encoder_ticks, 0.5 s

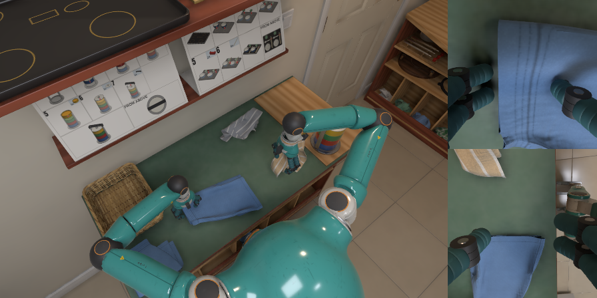R joints 104 94 -49 135 117 -98 -109, 339 -251 204, 0 -1 -100, -100 1 0, 55, tips 0 -37 145, 12 35 146, -12 36 146. L joints 98 60 -74 115 -95 82 -14, 452 124 18, 1 -4 -100, 0 -100 4, 50, tips 0 34 145, 12 -33 147, -12 -33 146. Torso joints 400. Base. Camera -32 229 1148, 48 -29 -83, -55 -84 -3
3228,3116,1486,3588,3377,928,809,55,0,-37,145,12,35,146,-12,36,146,3164,2734,1205,3351,972,2978,1892,50,0,34,145,12,-33,147,-12,-33,146,400,0,0,2048

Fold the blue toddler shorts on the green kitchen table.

3228,3116,1486,3587,3377,928,809,55,0,-37,145,12,35,146,-12,36,146,3163,2734,1204,3351,972,2978,1892,35,0,27,145,12,-24,147,-12,-24,146,399,0,0,2048
